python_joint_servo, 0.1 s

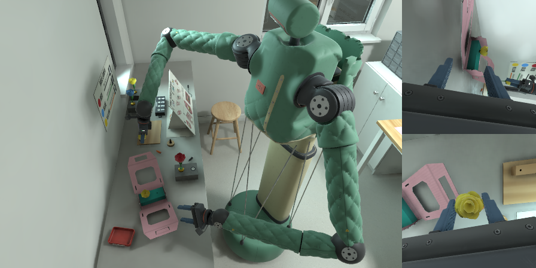R joints 66 73 -93 119 58 -67 75, 624 -438 177, 19 -8 -98, -36 -93 1, 48. L joints 13 42 -54 110 23 -13 82, 631 47 74, 60 -73 -33, -7 -46 88, 60. Torso joints 913. Base. Camera 883 675 1244, -36 -62 -69, -86 51 -1
right.servo_j([1.151, 1.277, -1.627, 2.072, 1.007, -1.174, 1.302])
right.gripper.move(0.048)
left.servo_j([0.235, 0.732, -0.947, 1.920, 0.400, -0.218, 1.427])
left.gripper.move(0.060)
torso.move(0.913)
base.move(0.000, 0.000, 0.000)

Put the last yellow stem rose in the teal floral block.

right.servo_j([1.174, 1.196, -1.645, 2.083, 0.993, -1.213, 1.343])
right.gripper.move(0.043)
left.servo_j([0.235, 0.733, -0.947, 1.921, 0.401, -0.220, 1.428])
torso.move(0.912)
